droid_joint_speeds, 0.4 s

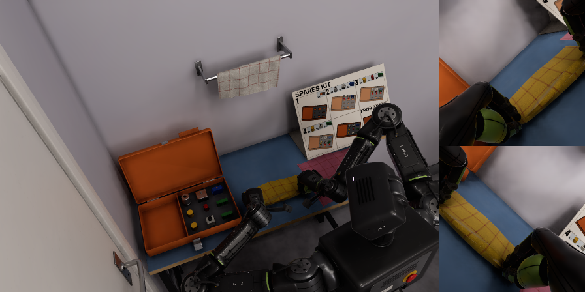R joints 115 17 -115 136 45 -88 122, 407 -26 24, 32 0 -95, 95 6 32, 0, tips 15 38 125, 22 50 125, 4 49 126, -13 47 121, -28 49 109. L joints 64 62 -63 139 39 -70 57, 438 159 22, 29 -8 -95, -90 33 -30, 0, tips 15 -39 125, 22 -53 126, 4 -51 125, -12 -47 122, -28 -49 109. Torso joints 231. Base. Camera -305 486 1152, 69 -21 -69, -42 -89 -15

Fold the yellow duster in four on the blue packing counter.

[0.01, 0.00, 0.01, 0.02, 0.01, -0.02, 0.01, 0.68, -0.002, -0.075, 0.009, 0.000, 0.068, 0.008, 0.000, 0.050, 0.001, -0.002, 0.061, 0.002, 0.000, 0.061, 0.000, 0.01, 0.00, 0.01, 0.02, 0.01, -0.02, 0.01, 0.66, -0.002, 0.073, 0.007, 0.004, -0.065, 0.008, -0.001, -0.055, 0.004, -0.003, -0.058, 0.000, -0.002, -0.058, -0.001, 0.000, 0.000, 0.000, 0.000]
